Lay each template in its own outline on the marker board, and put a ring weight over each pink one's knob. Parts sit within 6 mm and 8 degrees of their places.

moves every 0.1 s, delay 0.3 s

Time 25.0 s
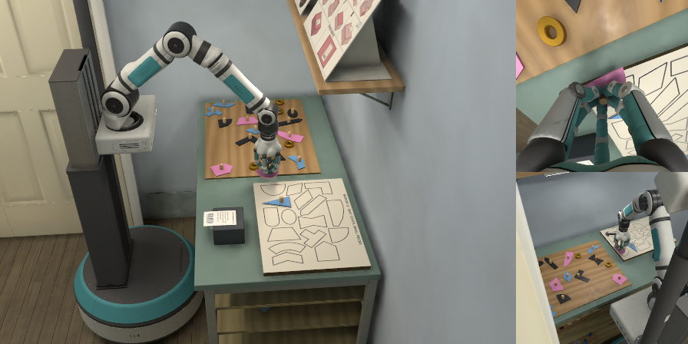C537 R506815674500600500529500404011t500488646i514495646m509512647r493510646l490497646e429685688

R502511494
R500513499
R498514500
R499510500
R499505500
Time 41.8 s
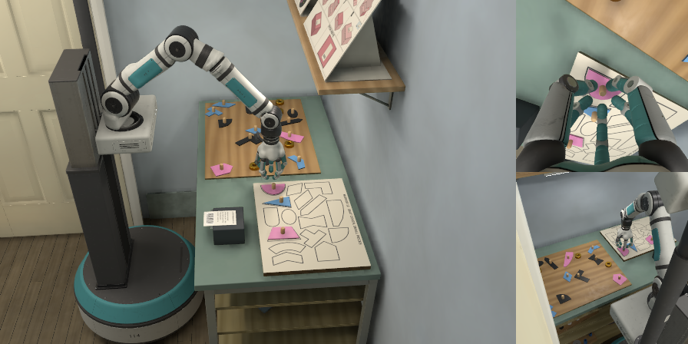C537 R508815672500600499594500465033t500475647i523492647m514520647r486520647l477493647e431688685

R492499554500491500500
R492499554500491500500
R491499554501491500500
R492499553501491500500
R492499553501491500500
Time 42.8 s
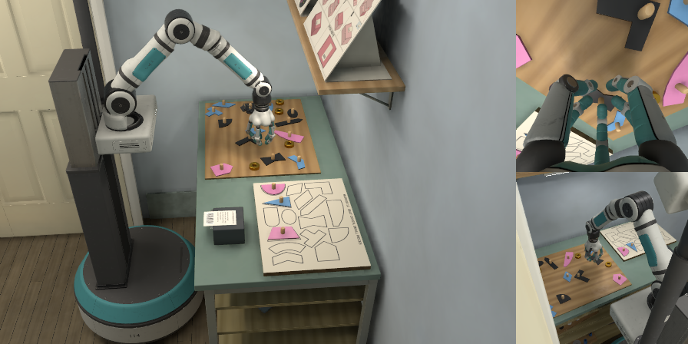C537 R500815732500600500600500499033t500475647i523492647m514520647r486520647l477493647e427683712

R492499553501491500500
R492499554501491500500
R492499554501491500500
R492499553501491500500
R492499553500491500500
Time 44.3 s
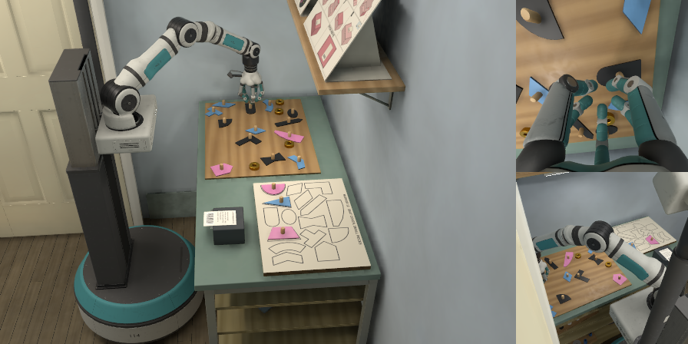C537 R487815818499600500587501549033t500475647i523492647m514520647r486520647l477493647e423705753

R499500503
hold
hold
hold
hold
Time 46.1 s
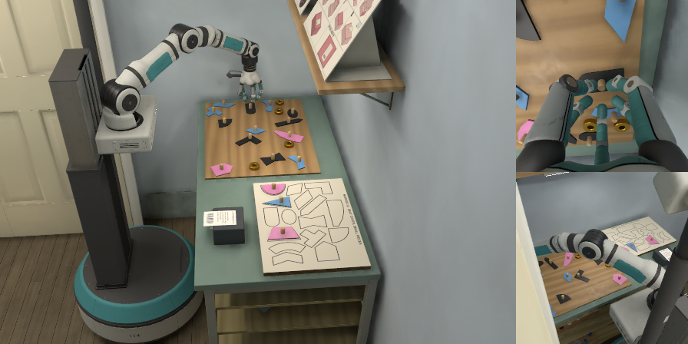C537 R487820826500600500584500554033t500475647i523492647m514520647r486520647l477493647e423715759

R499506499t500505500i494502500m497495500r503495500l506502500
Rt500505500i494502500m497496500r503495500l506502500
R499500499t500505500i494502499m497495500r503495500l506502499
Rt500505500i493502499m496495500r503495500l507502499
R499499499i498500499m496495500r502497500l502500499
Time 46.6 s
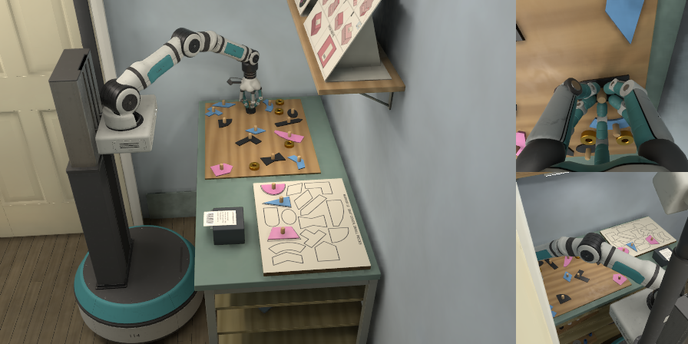C537 R487828826500600500584500554021t500482647i517495647m511515647r489515647l484495647e424719760

Rt500507496i489504493m494492494r506491494l511503493
Rt500519486i472509478m484478479r517477479l528509478
Rt500529477i460513463m477468463r524467463l540513462
Rt500531475i458513458m475466459r525466459l542513458
R499493499t500526481i464512468m479471469r522470468l537511468
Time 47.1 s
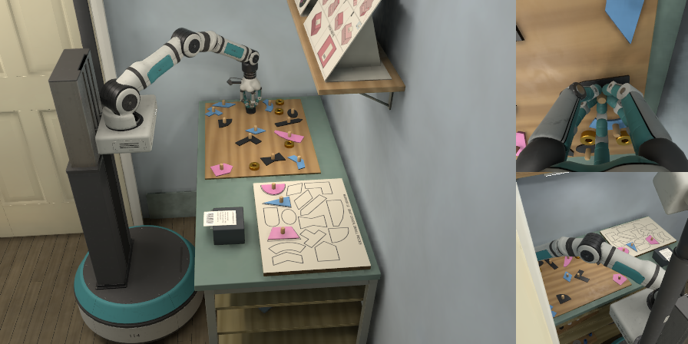C537 R487828826500600500584500554012t500486648i513496648m508511648r492511648l487496648e424719760

R499483499t500521485i469510475m482475476r519474475l532510475
R500475495t500519488i472509479m484478480r517477479l528509479
R500471488t500517490i474508482m485480483r515479482l526508482
R501475478t500515490i476507483m486481484r514481483l524507483
R502480469t500515491i478507485m487482486r513482485l523507485
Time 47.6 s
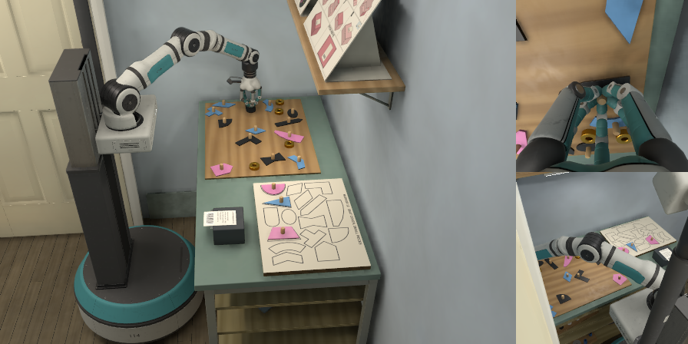C537 R487826826500600500584500554009t500487646i512496646m507510646r493510646l488496646e424718759

R503487460t500514491i479507486m488483487r513483486l522507486
R504493451t500513492m489484487r512484487l521507486
R505498446i480506487
R505499444m489485488r512484488l520506487
R505499444i481506488r511485488
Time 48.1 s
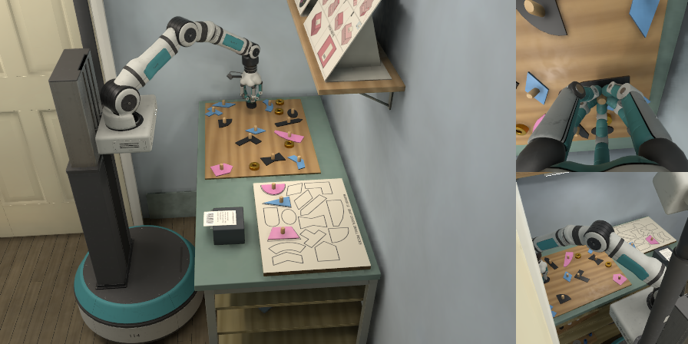C537 R488815813500600500584500554010t500487646i512496647m508510646r492510646l488496647e423703751

R505498444t500512493
R504498445500501500500
R504499445m490485489l519506488
R505499444
R505499444
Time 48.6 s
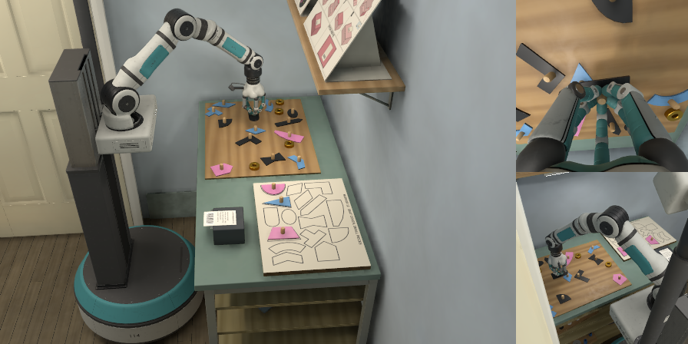C537 R491815784500600500584500554010t500487646i512496647m508510646r492510647l488496647e423691737

R505499445
R505499445
R504499445
R504499444
R505499444
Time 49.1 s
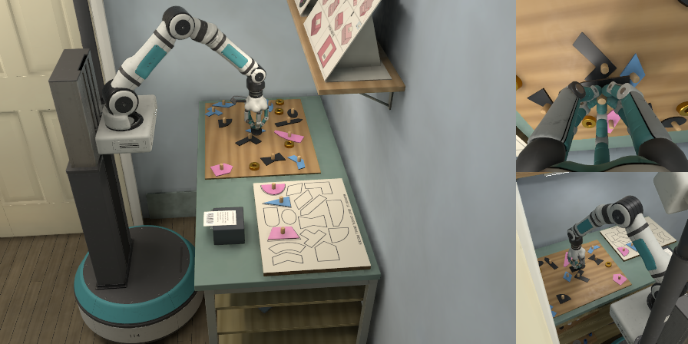C537 R494815755500600501585500553010t500487646i512496647m508510646r492510646l488496647e424684723

R505499445
R505499445
R505499445
R505499445
R505499445
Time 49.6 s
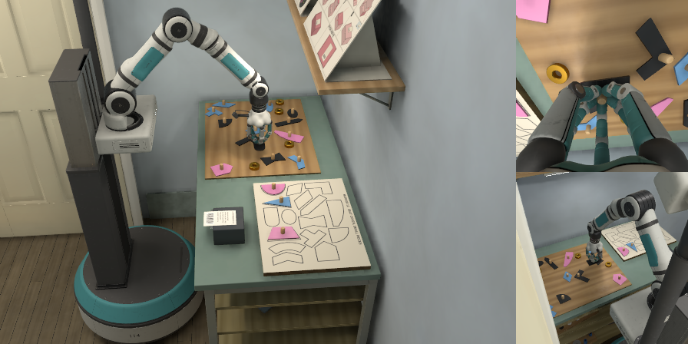C537 R497815725500600501585500553010t500487646i512496647m508510646r492510646l488496647e425681710

R505499444
R504499444
R504499445
R505499445499501500500
R505499445
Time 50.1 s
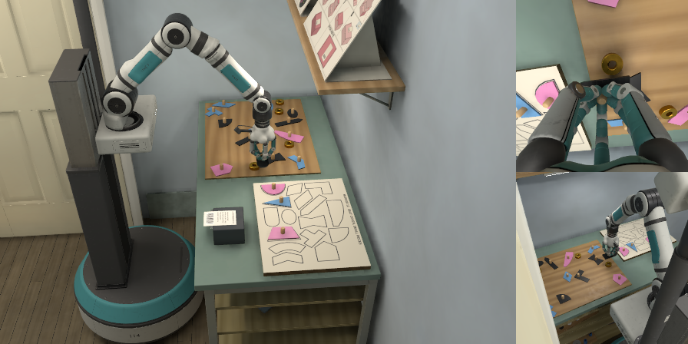C537 R500815696500600501585500553010t500487646i512496647m508510646r492510646l488496647e426682697

R505499445
R505499445
R505499445i481505489
R504499446
R505499446
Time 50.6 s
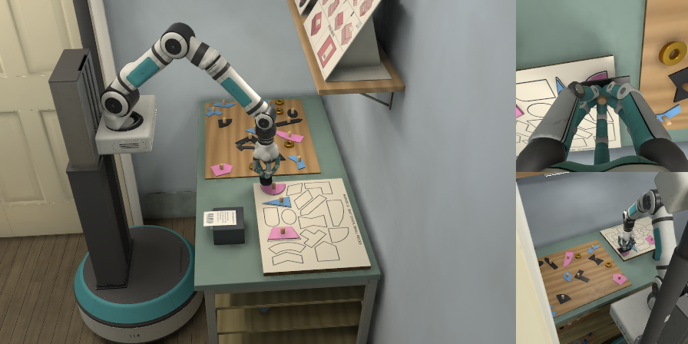C537 R503815666499600501585500553010t500487646i512496647m508510646r492510646l488496647e428685684

R504499450
R503500457
R503501466
R502504475
R501508485
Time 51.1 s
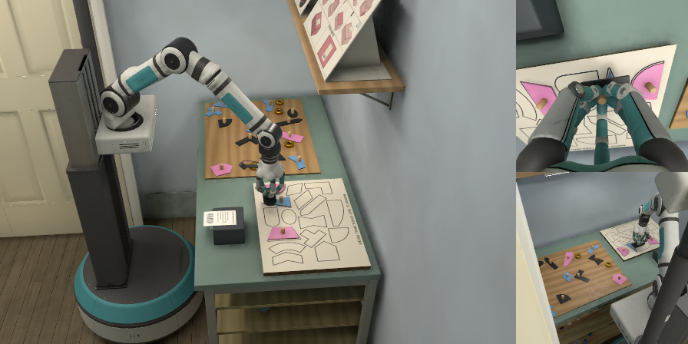C537 R506815637499600501585500553010t500487646i513496647m508510646r492510646l488496647e430693670

R500511495
R499513500
R499513501
R499510501
R499504500
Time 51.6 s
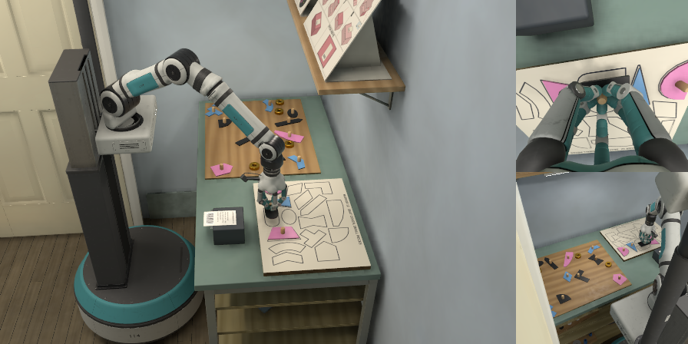C537 R508818625499600500585500553010t500487646i513496647m508510646r492510646l488496647e432699664

hold
hold
hold
hold
Ri481505488m490486489r510485489l519505488
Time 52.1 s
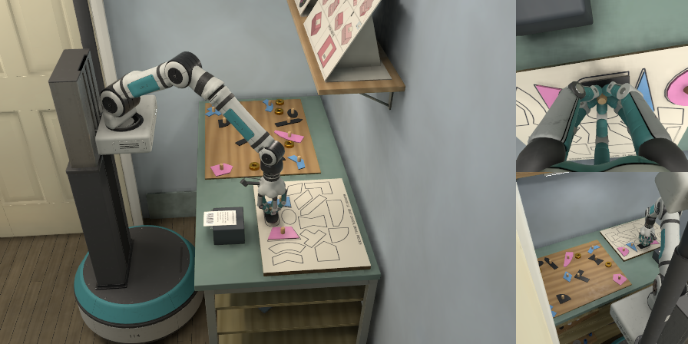C537 R507823625500600500585500553010t500487646i513496647m508510646r492510646l488496647e434701663

R499499502
hold
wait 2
R500505501
R501510501500501499500t500509495i485504491m492489492r508488492l515504491
R501509501t500503499i495501498m497496498r503496498l505501498
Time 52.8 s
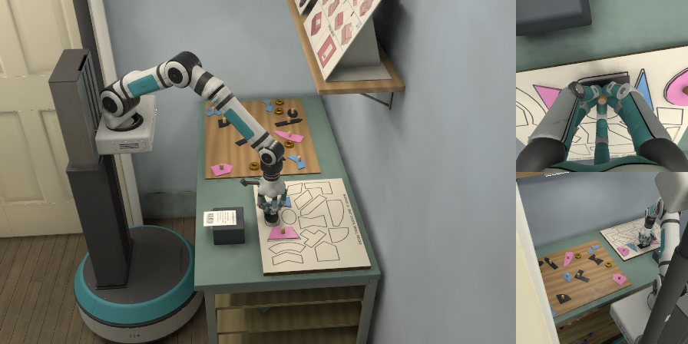C537 R507823626500600500585500553010t500487646i513496647m508510646r492510646l488496647e434701664

R499504500t500499500i501500500m500501500r500501500l499500500
R499501500
Rt500499499m500500499r500500499
Ri501500499m501500499r499500499l499500499
Rt500497500i502499500m502502500r498502500l497499500
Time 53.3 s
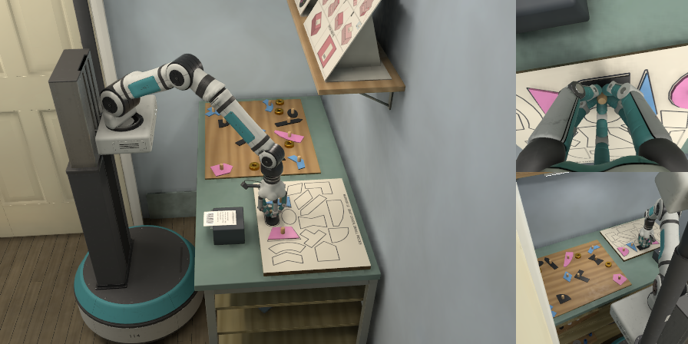C537 R508826626500600500586500552013t500485647i514496648m509512647r491512647l486496647e435703663

Rt500493500i508497499m504506500r495506500l492497499
Rt500490501i510497500m506508500r494508500l490496500
Rt500494500i507498500m504506500r496506500l493497500
R499497500
R499490500l499500500
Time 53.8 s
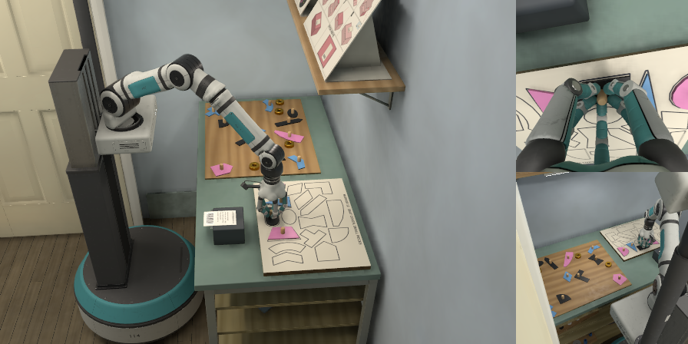C537 R508827626500600500586500552022t500480646i518494647m511515646r489515646l482494646e435703663

R499482500
R499477501
R498477502
R497481508
R495486516
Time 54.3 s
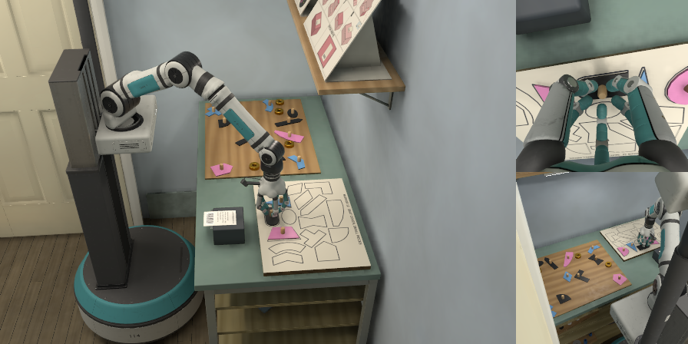C537 R508822626500600500586500552032t500476646i523493647m514520646r486519647l477492647e434701664

R493492526
R491496534
R488499544
R486499551
R486499554
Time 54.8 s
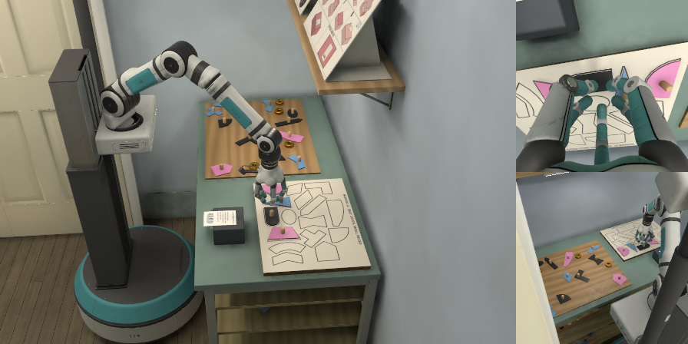C537 R506815634500600500585500552032t500476646i523493647m514520646r486519647l477492647e430694668

R486499554
R485499554
R485499554
R485499553
R486499553
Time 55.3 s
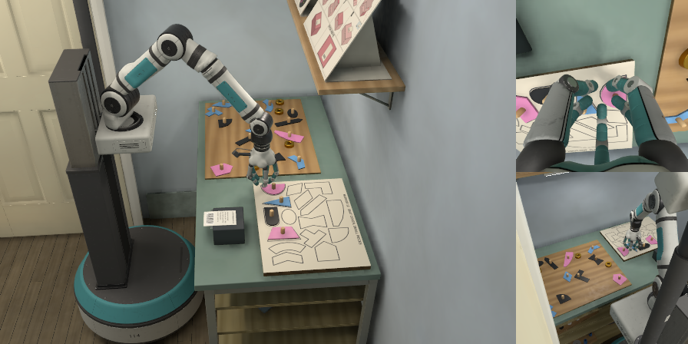C537 R499815661501600500586500552032t500476646i523493647m514520646r486519647l477492647e426684680

R486499553
R486499554
R485500553
R485499553
R485499553
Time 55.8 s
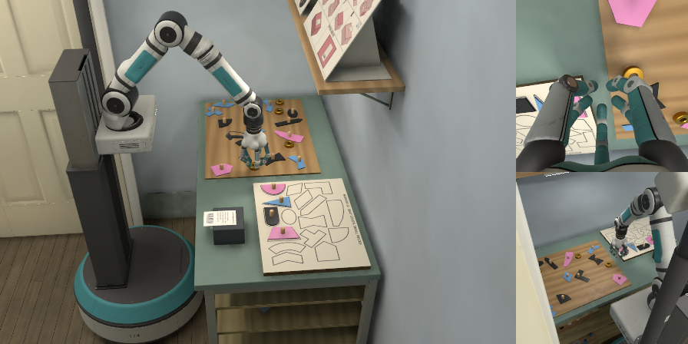C537 R491815690501600499586500552032t500476646i523493647m514520646r486519647l477492647e422678694

R486499553
R486500553
R486499553
R485499552
R485499552
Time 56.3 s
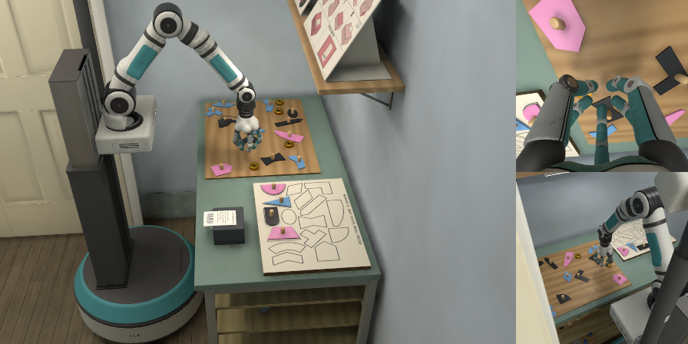C537 R484815720501600499586500552032t500476646i523493647m514520647r486519647l477492647e418675707

R486499553
R486499553
R485499552
R485499552
R486499553
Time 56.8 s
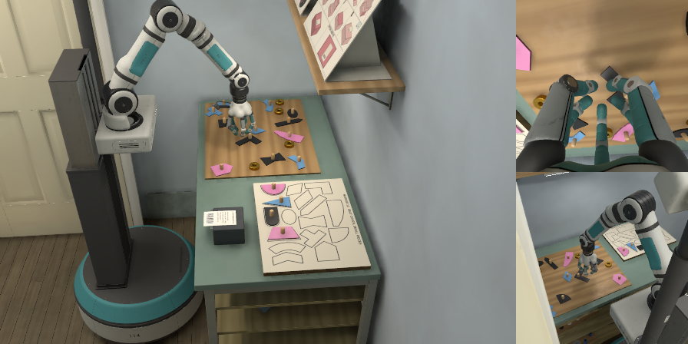C537 R477815749501600499586500552032t500476646i523493647m514520647r486519647l477492647e415676719

R486499553
R485499552
R485499552
R486499553
R486499553
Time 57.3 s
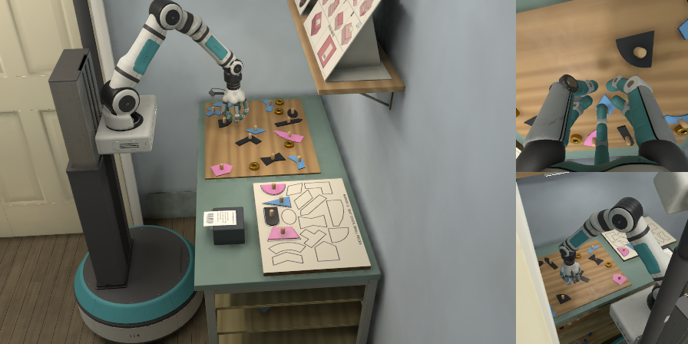C537 R469815778500600499586500552032t500476646i523493647m514520647r486519647l477492647e412679733

R485499552
R485499552
R486499553
R486499552
R487498545
